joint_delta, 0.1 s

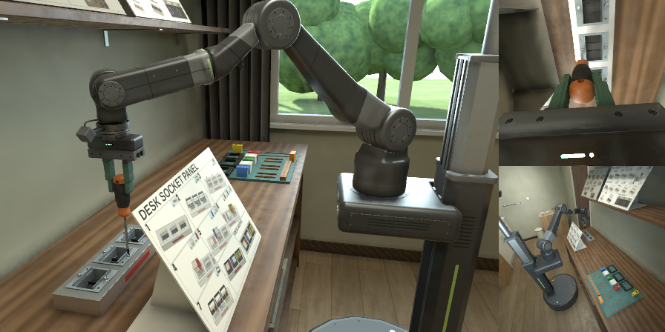R joints -34 60 42 0 78 125, 669 338 226, 0 0 -100, 100 0 0, 31. Torso joints 520. Base. Camera 216 1050 541, 20 -93 -32, -98 -21 0

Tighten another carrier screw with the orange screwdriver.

R501502497500501204491 B500500500
